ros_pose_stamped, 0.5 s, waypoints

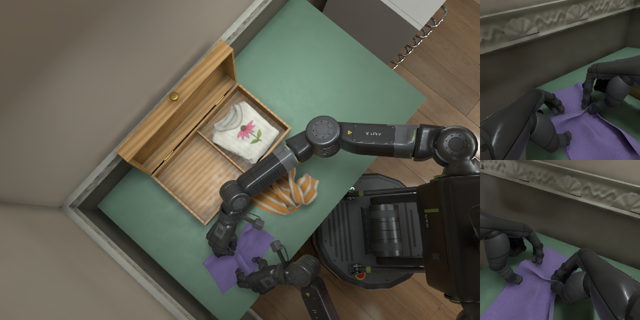R 633 22 796, -19 39 -90, 68 71 16, 0, tips 18 36 125, 25 50 126, 5 52 123, -10 43 56, -22 42 51. L 579 74 798, 31 -28 -91, -80 -60 -9, 41, tips 16 -19 124, 24 -75 125, 6 -75 125, -9 -40 66, -21 -39 60. Base. Camera 601 -59 2115, -1 -15 -99, -100 5 0
right_pose: {position: {x: 0.6328, y: 0.0215, z: 0.7965}, orientation: {x: -0.348, y: -0.911, z: -0.151, w: 0.164}}
right_gripper: {position: 0.0000}
right_thumb: {thumb_x: 0.0182, thumb_y: 0.0362, thumb_z: 0.1247}
right_index: {index_x: 0.0250, index_y: 0.0497, index_z: 0.1256}
right_middle: {middle_x: 0.0049, middle_y: 0.0520, middle_z: 0.1229}
right_ring: {ring_x: -0.0097, ring_y: 0.0431, ring_z: 0.0558}
right_little: {little_x: -0.0218, little_y: 0.0418, little_z: 0.0510}
left_pose: {position: {x: 0.5794, y: 0.0743, z: 0.7976}, orientation: {x: 0.870, y: -0.445, z: 0.207, w: 0.053}}
left_gripper: {position: 0.0414}
left_thumb: {thumb_x: 0.0158, thumb_y: -0.0188, thumb_z: 0.1240}
left_index: {index_x: 0.0240, index_y: -0.0752, index_z: 0.1254}
left_middle: {middle_x: 0.0062, middle_y: -0.0754, middle_z: 0.1249}
left_ring: {ring_x: -0.0095, ring_y: -0.0397, ring_z: 0.0662}
left_little: {little_x: -0.0213, little_y: -0.0392, little_z: 0.0596}
base: {forward: 0.0000, left: 0.0000, turn_left: 0.000}

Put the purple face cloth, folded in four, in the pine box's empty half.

right_pose: {position: {x: 0.6324, y: 0.0208, z: 0.7923}, orientation: {x: -0.348, y: -0.911, z: -0.148, w: 0.164}}
right_thumb: {thumb_x: 0.0200, thumb_y: 0.0734, thumb_z: 0.1052}
right_index: {index_x: 0.0174, index_y: 0.0305, index_z: 0.1162}
right_middle: {middle_x: 0.0051, middle_y: 0.0394, middle_z: 0.1156}
right_ring: {ring_x: -0.0102, ring_y: 0.0426, ring_z: 0.0557}
right_little: {little_x: -0.0212, little_y: 0.0411, little_z: 0.0512}
left_pose: {position: {x: 0.5794, y: 0.0742, z: 0.7923}, orientation: {x: 0.869, y: -0.446, z: 0.213, w: 0.041}}
left_gripper: {position: 0.0287}
left_thumb: {thumb_x: 0.0151, thumb_y: -0.0239, thumb_z: 0.1239}
left_index: {index_x: 0.0240, index_y: -0.0657, index_z: 0.1254}
left_middle: {middle_x: 0.0062, middle_y: -0.0681, middle_z: 0.1249}
left_ring: {ring_x: -0.0095, ring_y: -0.0397, ring_z: 0.0663}
left_little: {little_x: -0.0210, little_y: -0.0393, little_z: 0.0590}
base: {forward: 0.0001, left: 0.0000, turn_left: 0.000}
